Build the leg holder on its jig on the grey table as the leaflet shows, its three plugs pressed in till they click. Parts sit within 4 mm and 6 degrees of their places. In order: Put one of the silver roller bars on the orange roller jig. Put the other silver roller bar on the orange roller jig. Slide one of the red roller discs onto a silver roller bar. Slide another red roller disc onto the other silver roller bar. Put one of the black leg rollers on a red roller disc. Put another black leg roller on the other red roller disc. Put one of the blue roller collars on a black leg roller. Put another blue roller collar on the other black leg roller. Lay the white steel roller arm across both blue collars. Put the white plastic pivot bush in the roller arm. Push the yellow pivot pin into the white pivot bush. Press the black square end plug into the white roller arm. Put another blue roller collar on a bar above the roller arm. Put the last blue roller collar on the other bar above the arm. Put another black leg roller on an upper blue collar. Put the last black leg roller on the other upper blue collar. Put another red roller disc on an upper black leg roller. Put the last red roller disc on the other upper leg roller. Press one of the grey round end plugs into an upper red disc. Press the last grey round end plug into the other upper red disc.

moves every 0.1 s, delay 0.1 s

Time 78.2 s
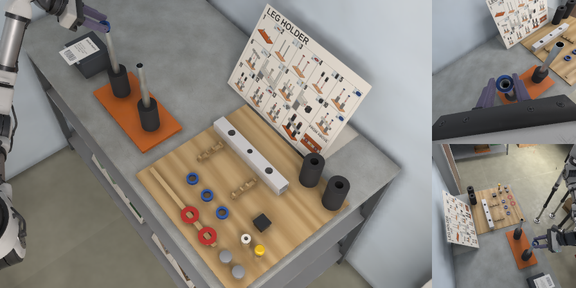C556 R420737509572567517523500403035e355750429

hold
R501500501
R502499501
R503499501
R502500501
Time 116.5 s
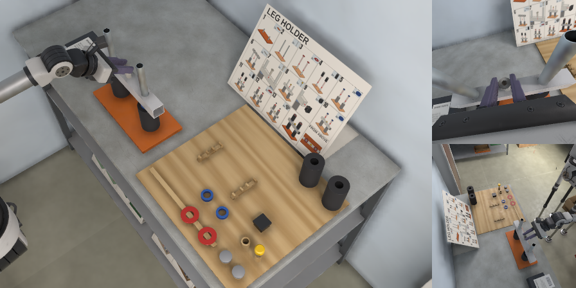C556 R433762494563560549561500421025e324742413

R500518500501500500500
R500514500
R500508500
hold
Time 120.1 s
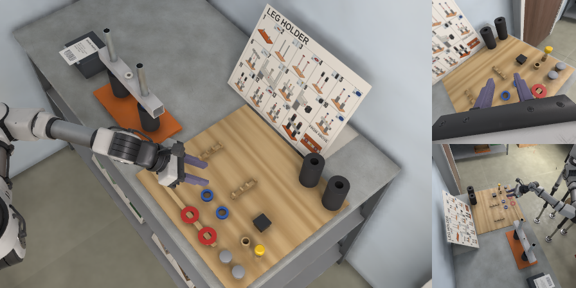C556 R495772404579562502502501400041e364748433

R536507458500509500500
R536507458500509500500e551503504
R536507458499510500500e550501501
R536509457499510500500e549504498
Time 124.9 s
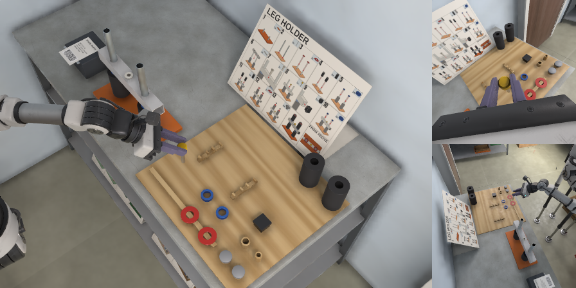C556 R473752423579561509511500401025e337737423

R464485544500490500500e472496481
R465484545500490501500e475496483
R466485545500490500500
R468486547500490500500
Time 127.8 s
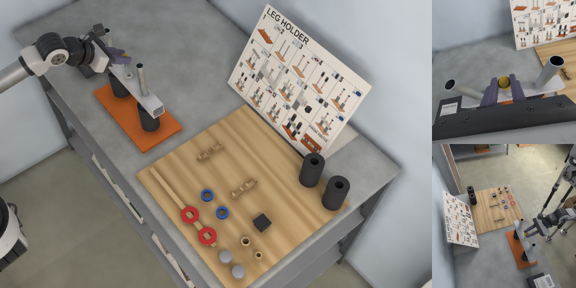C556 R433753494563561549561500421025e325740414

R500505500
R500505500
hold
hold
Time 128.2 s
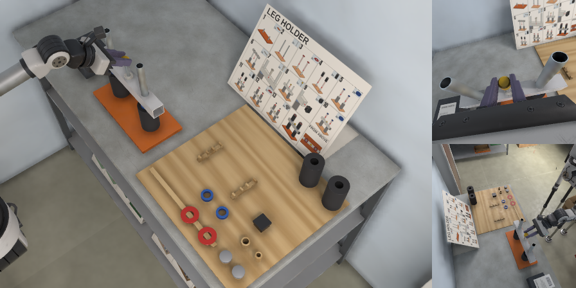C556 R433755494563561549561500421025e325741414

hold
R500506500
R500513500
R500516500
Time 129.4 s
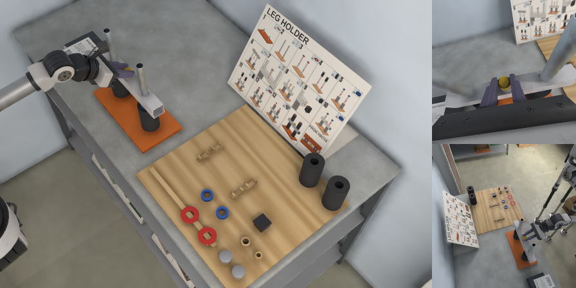C556 R433767494563560549561500421025e325748413

hold
R500500500500500500513
hold
hold
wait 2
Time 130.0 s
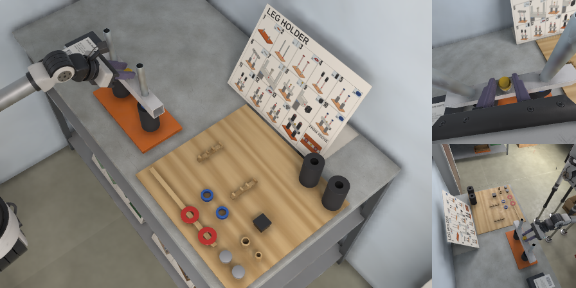C556 R433767494563560549561500421038e325748413

hold
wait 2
R493492495
R487485488
R488483482500503500500
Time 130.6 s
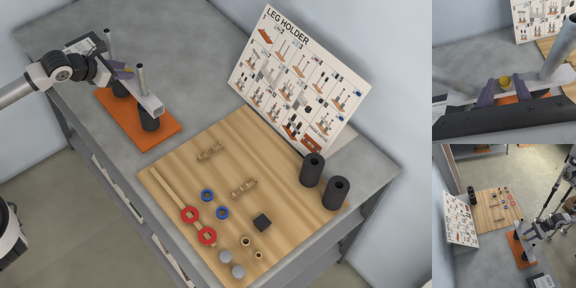C556 R431764492563560549561500421038e322747411

R495487476499507500500
R507494465499510500500
R517498455500512500500
R525503451500514501500
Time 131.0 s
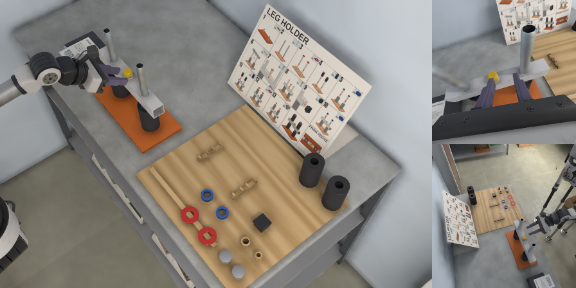C556 R433760477569560540550500414038e318747407

R530507452500515501517
R535509454499516500500
R537510455499516500500
R538511457500516500500
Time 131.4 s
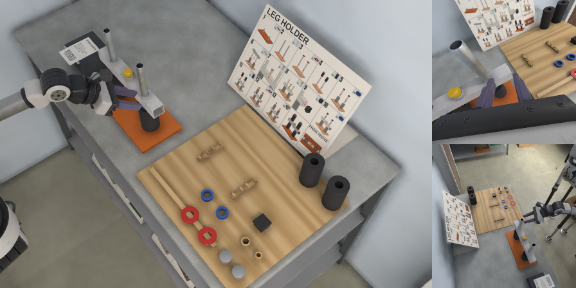C556 R447763457576561524530500405047e322749409

R539512459500516500500
R540512460500516500500
R541512461500516500500
R542512462500517500500
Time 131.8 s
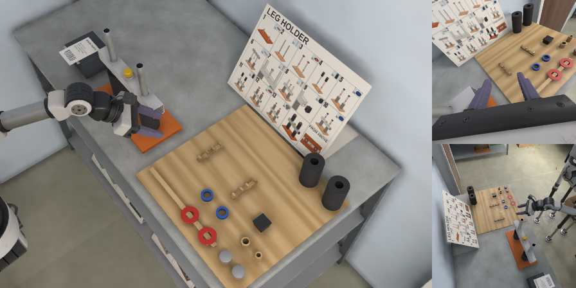C556 R464769440579561506507501400055e332752417

R542512463499517500500
R542513465499516500500
R543513466500516500500
R543513466500517500500
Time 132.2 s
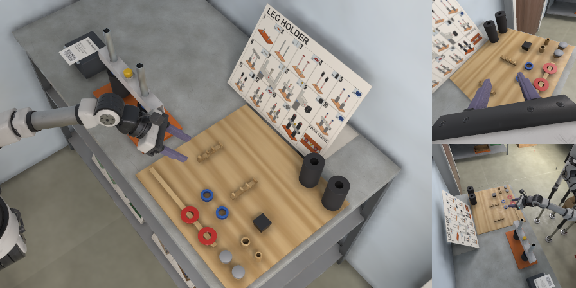C556 R482774425578561486482500402055e348754426

R543513466500517500500
R543514467500517500500
R543514468500517500500
R543515469500517500500
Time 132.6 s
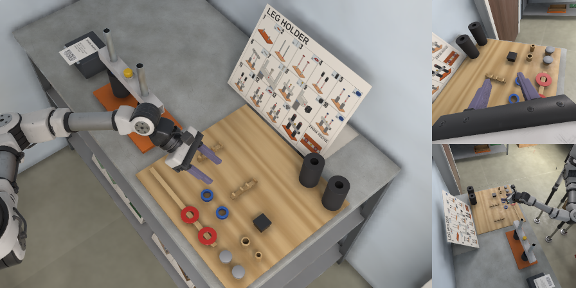C556 R501780411571562467458500409055e370757432

R543515469500518499500
R542517470500518499500
R541519471500517500500
R538522472500517500500
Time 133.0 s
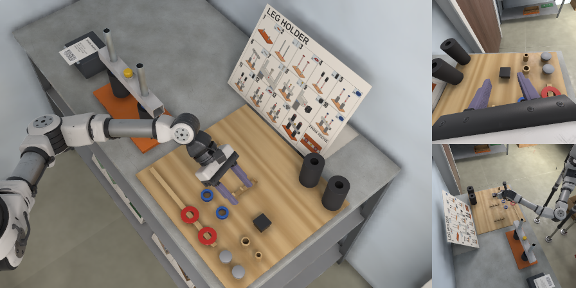C556 R519788398560561449435500424055e394761431

R534524476500516500500
R522524484500513500500
R511521491500508500500
R503512497500504499500
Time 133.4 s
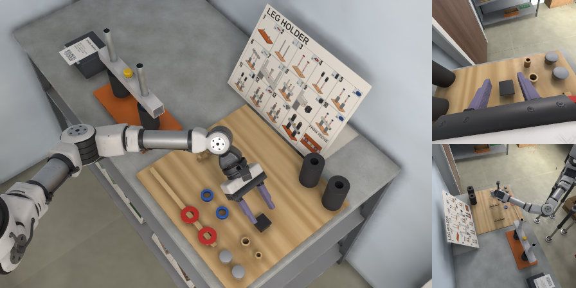C556 R529797390549561438422499438055e410765426

R501505499
hold
hold
R500507501501499501500
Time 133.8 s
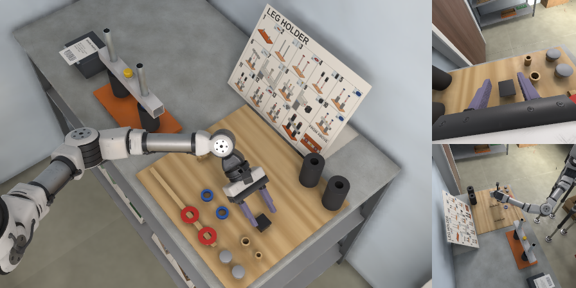C556 R529799390548561437421500439055e411766425

R500514502
R500517501
R500515500500499500500
R500509500
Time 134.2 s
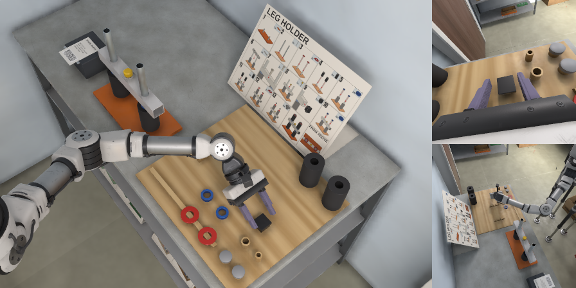C556 R529805390549562438422500438055e411768424

R500503500
hold
R500500500500500500472
hold
hold
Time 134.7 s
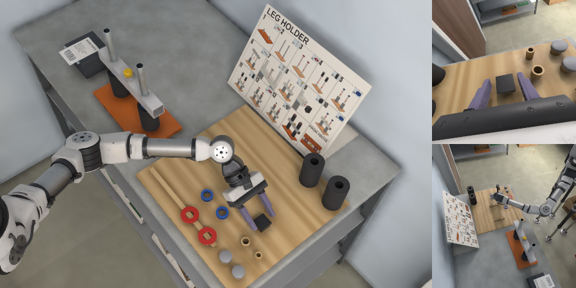C556 R529806391549562438422500438055e410769424

hold
hold
hold
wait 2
R499488501503500502500
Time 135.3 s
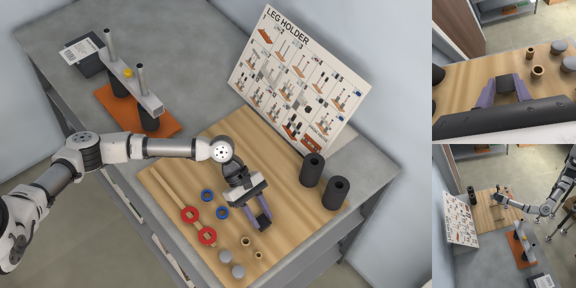C556 R529806391549562438422500438037e410769424

R496477503506500504500
R487471511511500509500
R476473521516501513500
R466477530520501516500
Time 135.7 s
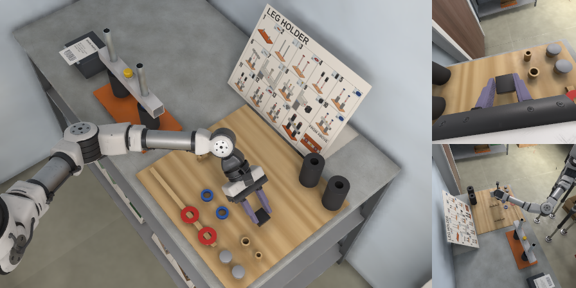C556 R526796394543573447422500437037e410754430

R459482534521500517500
R456486538522500518500
R454489540522501518500
R454491542523501518500
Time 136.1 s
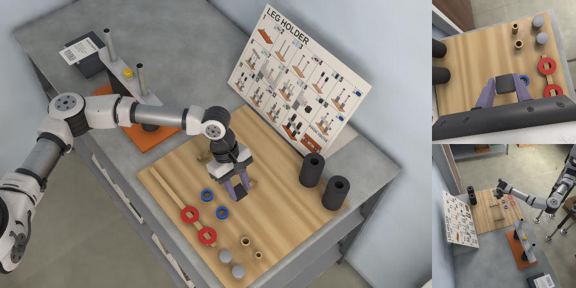C556 R509789409522594473422501438037e405733434

R453492542523500518500
R453493543522500518500
R453493543522500518500
R453493544523500519500
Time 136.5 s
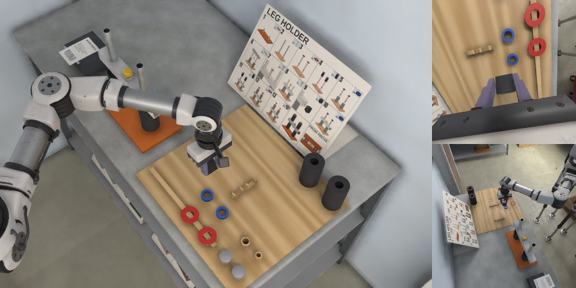C556 R489786427497600505421501438037e401717433

R453493544523500519500
R454492544522500518500
R456492543521500517500
R465493537517500514500
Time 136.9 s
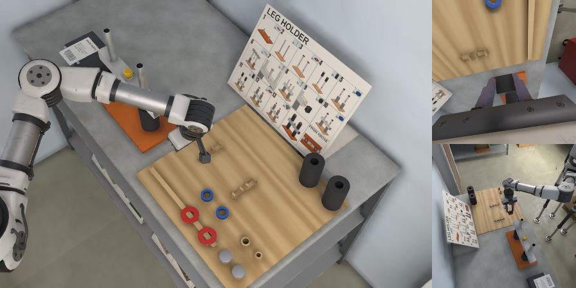C556 R469782445472589536421501438037e398706431

R476496527512501510500e499493498
R487498515507501506500e500499500
hold
hold
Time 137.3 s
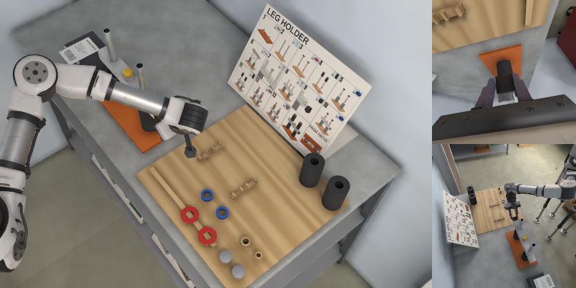C556 R460780455462578549421500439037e398704430

hold
hold
hold
R501498501
R502496502
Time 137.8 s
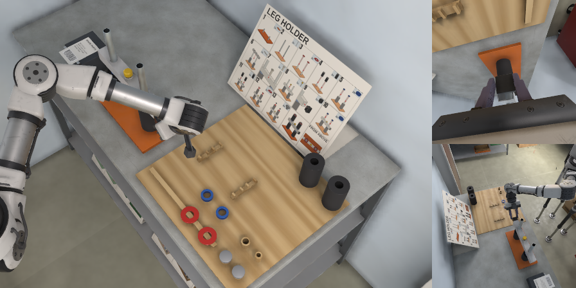C556 R460780455462578549421500439037e398704430

R502495502
R502496501
R502496501500499500500
R502496502
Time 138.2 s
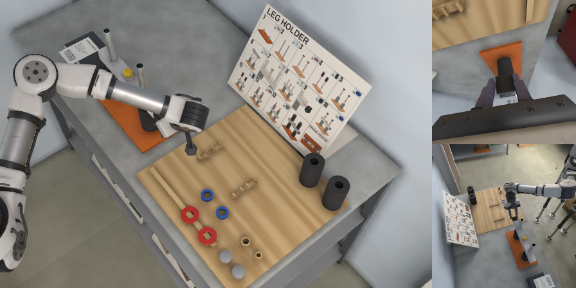C556 R461778455462578549421500439037e398703430

R500497503
R498499504
R497500505
R496500505
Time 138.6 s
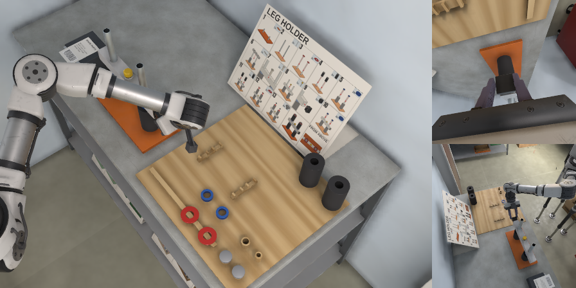C556 R461778457462578549421500438037e398703430

R496500505
R496500505
R497500505
R496500505
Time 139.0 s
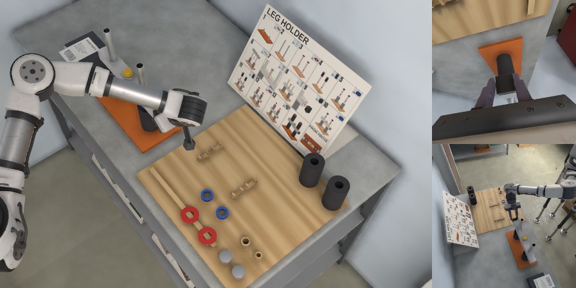C556 R459778459462579549421500438037e396703430

R496500505
R497499504
R498499503
hold
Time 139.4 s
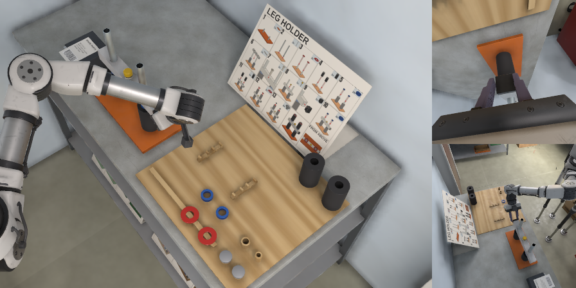C556 R458778461462579549421500438037e395703430

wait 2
R499500501
R497500503
R496499505
R495500506
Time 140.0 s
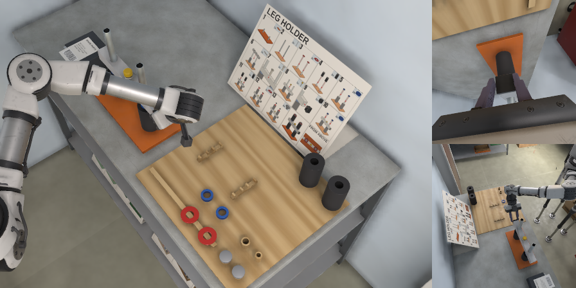C556 R458778461462579549421500438037e394703430

R495500506
R495500506
R495500506
R495500507
hold
